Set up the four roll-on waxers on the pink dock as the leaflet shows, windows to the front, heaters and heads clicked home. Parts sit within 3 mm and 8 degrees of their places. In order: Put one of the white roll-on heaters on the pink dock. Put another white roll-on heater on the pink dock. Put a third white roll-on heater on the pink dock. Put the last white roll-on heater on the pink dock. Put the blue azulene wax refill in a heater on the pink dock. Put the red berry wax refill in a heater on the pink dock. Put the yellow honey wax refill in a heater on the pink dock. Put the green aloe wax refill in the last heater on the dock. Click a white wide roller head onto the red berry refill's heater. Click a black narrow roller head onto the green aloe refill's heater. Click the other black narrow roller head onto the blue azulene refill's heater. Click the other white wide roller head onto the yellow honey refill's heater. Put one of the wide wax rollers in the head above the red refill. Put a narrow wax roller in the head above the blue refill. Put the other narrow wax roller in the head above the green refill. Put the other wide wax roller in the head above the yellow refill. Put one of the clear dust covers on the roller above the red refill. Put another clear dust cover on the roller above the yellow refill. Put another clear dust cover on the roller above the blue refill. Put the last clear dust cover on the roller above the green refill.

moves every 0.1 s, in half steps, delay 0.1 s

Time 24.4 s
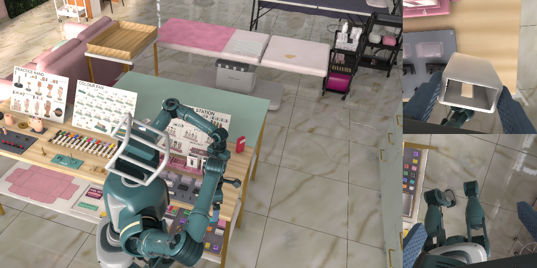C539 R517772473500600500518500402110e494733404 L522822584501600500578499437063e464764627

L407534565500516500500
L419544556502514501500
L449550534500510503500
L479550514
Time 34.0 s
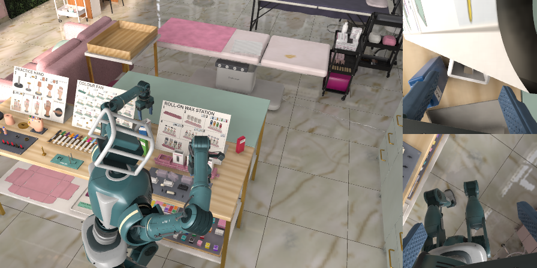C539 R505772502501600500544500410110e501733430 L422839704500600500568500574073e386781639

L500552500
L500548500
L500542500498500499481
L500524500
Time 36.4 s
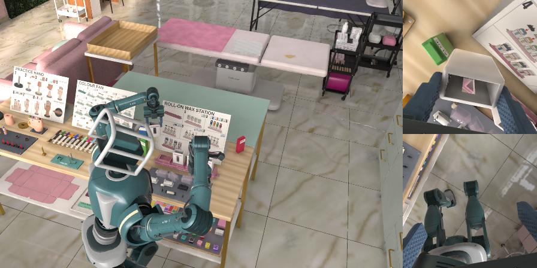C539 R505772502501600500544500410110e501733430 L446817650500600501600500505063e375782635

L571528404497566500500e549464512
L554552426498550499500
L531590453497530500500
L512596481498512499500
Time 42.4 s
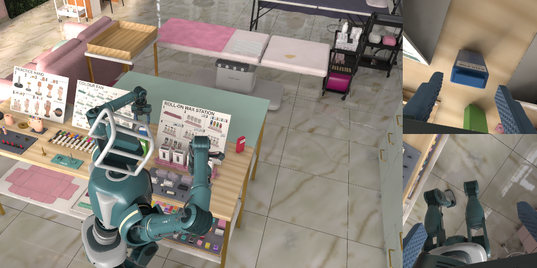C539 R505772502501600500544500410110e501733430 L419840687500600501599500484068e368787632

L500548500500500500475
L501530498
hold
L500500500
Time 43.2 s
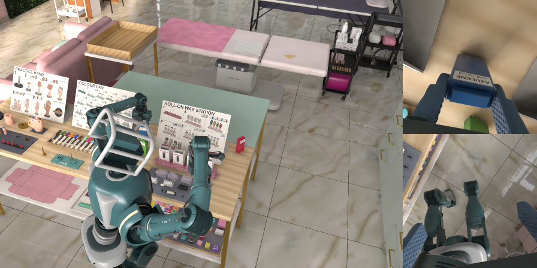C539 R505772502501600500544500410110e501733430 L419845687500600500599500484049e368787632

L500442500
L503406500
L505384496
L516380479
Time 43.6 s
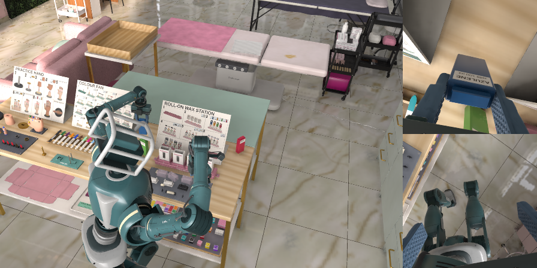C539 R505772502501600500544500410110e501733430 L420828687500600501599500484049e369786633

L530392458500504500500
L552426432500506500500
L568462411499508502500
L576488397499510502500
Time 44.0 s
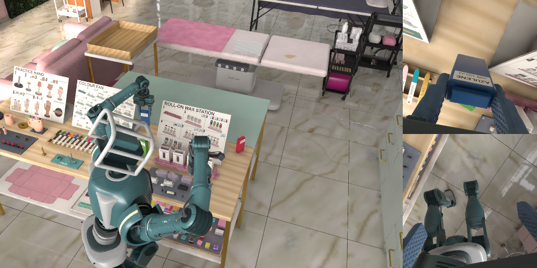C539 R505772502501600500544500410110e501733430 L431812671500600501598500479049e372784634

L576500394500510500500
L577506393498510499500
L577506393498510499500
L577506396497508500500e544476511
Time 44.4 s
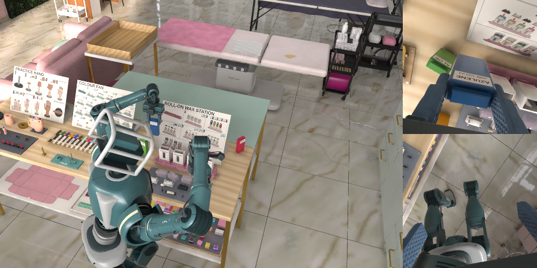C539 R505772502501600500544500410110e501733430 L446812652500600502596500473049e377782636

L573508402497508500500e549472512
L554514426498506499500e537480508
L532524452498504499500
L515520477
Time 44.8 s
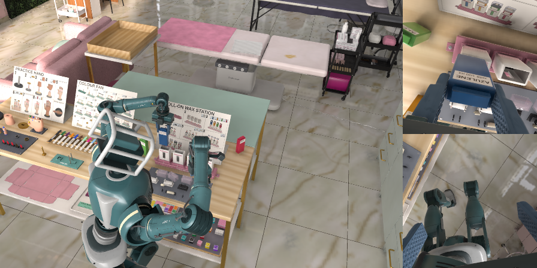C539 R505772502501600500544500410110e501733430 L458816636500600501595500469049e385778638

hold
hold
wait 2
L498504499
L498510499503500500500
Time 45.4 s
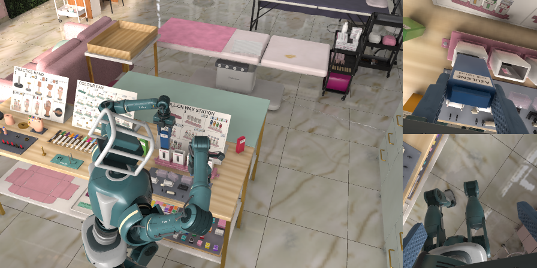C539 R505772502501600500544500410110e501733430 L458817636500600500595500469049e385778638

L498514499
L500518500
L500530500
L498544499
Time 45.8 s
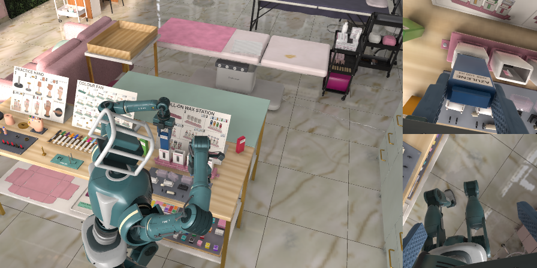C539 R505772502501600500544500410110e501733430 L458821636500600501595500469049e384779638

L500554500
L500560500
L500558500
L500552500
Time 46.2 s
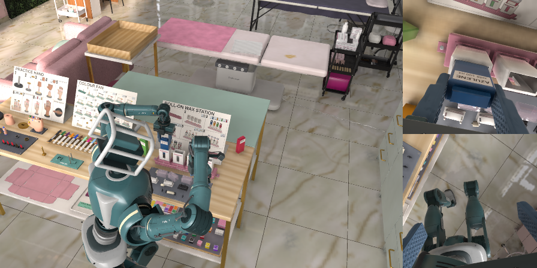C539 R505772502501600500544500410110e501733430 L458832636500600502595500469049e383782638

L500536500
L500520500
L500508500
hold
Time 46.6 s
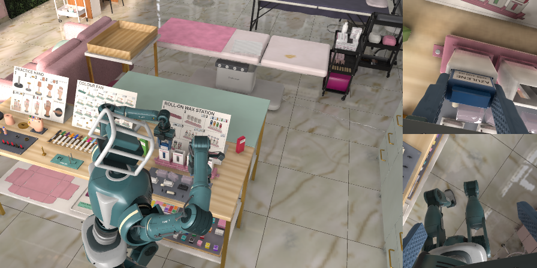C539 R505772502501600500544500410110e501733430 L458838636500600502595500469049e383782638

hold
L500500500
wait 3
L500500500500500500510
hold
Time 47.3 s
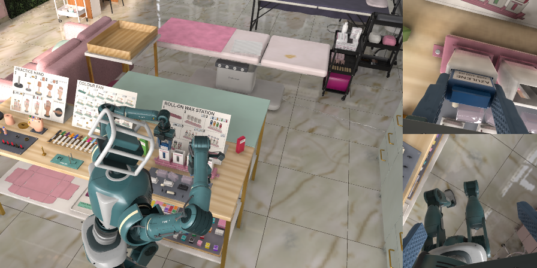C539 R505772502501600500544500410110e501733430 L458838636500600502595500469053e383782638

hold
hold
hold
L500482500
L500458500
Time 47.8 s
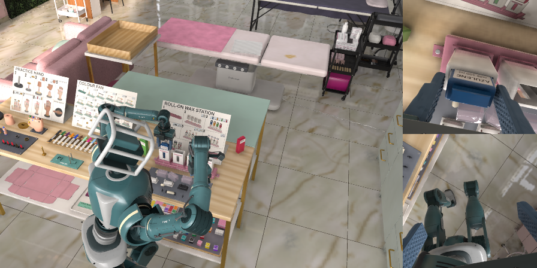C539 R505772502501600500544500410110e501733430 L458835636500600502595500469059e383782638

L494428505500496500500
L483406515499490502500
L463404532499476502500
L441418548500460500503
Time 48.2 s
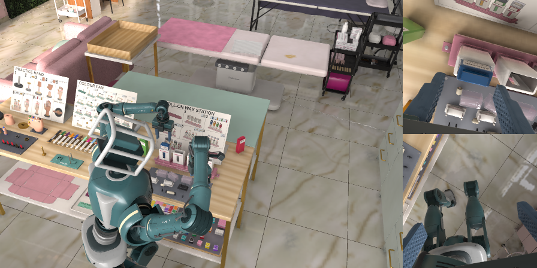C539 R505772502501600500544500410110e501733430 L454819639500600501597500477059e381781637

L423440562500450500500
L414460570500444500503
L429478559500454500500
L451486541500468500500
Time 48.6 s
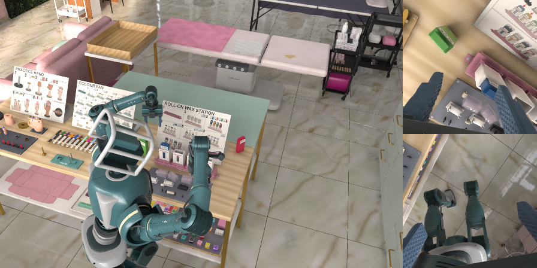C539 R505772502501600500544500410110e501733430 L436809652501600501599499516064e371784634

L465490529502476501500
L468492528502478501500
L468492528500478500500
Re500500500 L464492530500476500503e482494491
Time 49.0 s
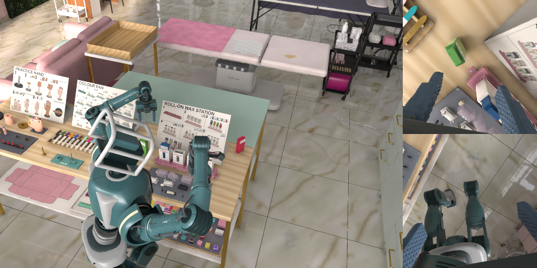C539 R505772502501600500544500410110e501733430 L429807658501600501595499532065e368785632

L455490536500472500500e478488486
Re499498502 L446486544499466502500e474480485
L441484548500462500500e477480485
L432482556500454500500e478482486
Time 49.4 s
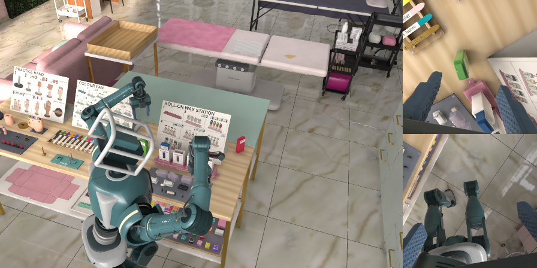C539 R505772502501600500544500410110e501732430 L418804667500600501584500555067e363782630

L423480564500450500500e479478484
L438496551500460500500e481476485
L461512531502474501500e484480488
L485510513e490488493
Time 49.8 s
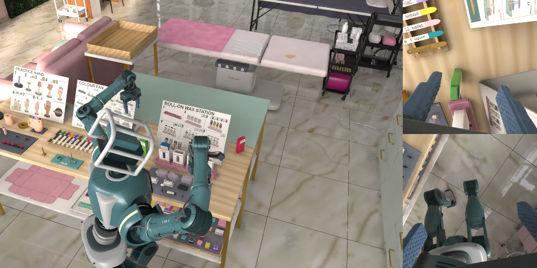C539 R505772502501600500544500410110e501733430 L407803676500600500568500573067e359778627

hold
L500502500500500500500
hold
B501499499
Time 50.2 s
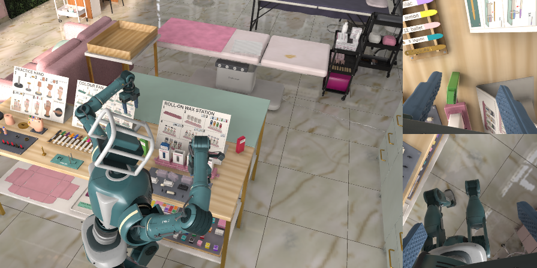C539 R505772502501600500544500410110e501732430 L406804676500600501567500574067e358777626

B506495491
B515488477
B526479461
B534472449
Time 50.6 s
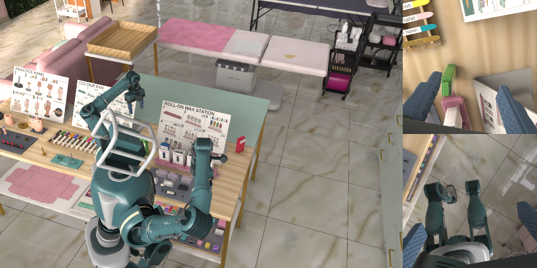C539 R511771495501600500538499408110e503732423 L423804675500600501571499570067e373777628

B538467442
B537468444
B532472450
B524480462
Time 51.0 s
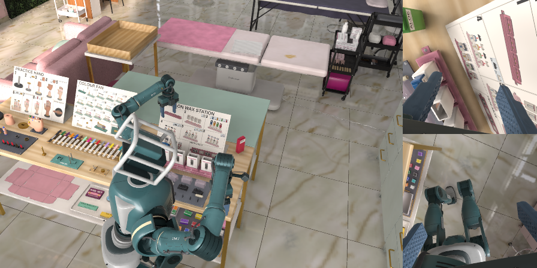C539 R528772474500600500523500403110e508732404 L471804666500600501582500558067e413777628

B514488477
B508495489
B512495484
B525489467
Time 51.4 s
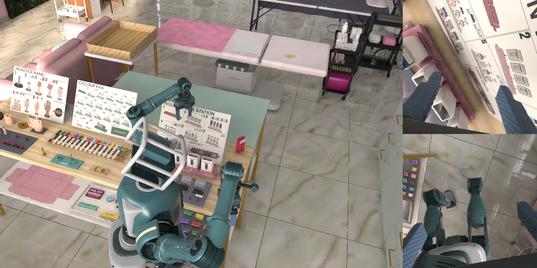C539 R532771467501600500517500401110e509732398 L485804662500600501585499553067e426777627

B538482450
B547477440
B548477439
B543479445
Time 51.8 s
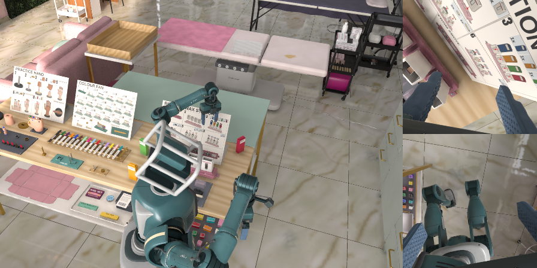C539 R546772448500600500501500400110e511732384 L532804648500600501592500538067e467777623

B532485458
B518492476
hold
hold
